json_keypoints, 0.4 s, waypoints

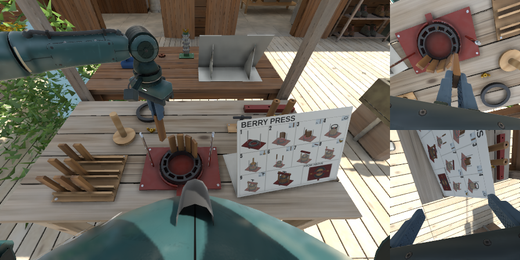R 337 -459 393, 35 1 -94, 93 7 35, 110. L 481 118 280, 0 1 -100, 50 86 0, 11. Base. Head 0 49. Camera 107 -1 629, 66 0 -75, 0 -100 0
{"right": {"points": [295.3, -460.2, 505.2, 276.5, -463.8, 370.0, 398.0, -454.8, 415.4]}, "left": {"points": [481.0, 117.1, 399.7, 488.4, 131.1, 279.7, 472.9, 104.4, 279.6]}, "base": [0.0, 0.0, 0.000], "head": [0.000, 0.848]}

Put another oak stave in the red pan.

{"right": {"points": [295.5, -459.8, 505.2, 276.6, -463.3, 370.1, 398.1, -454.3, 415.5]}, "left": {"points": [480.5, 115.2, 311.2, 485.3, 123.6, 191.2, 475.4, 106.3, 191.2]}}
